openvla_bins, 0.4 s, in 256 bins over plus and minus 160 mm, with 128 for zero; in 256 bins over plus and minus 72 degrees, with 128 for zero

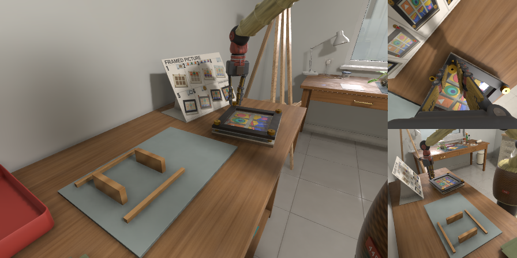R 194 -136 943, 2 90 44, 100 -5 7, 23. Base. Camera 1218, -1 -90 -44

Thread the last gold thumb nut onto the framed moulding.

127 128 126 128 128 128 36 128 128 128
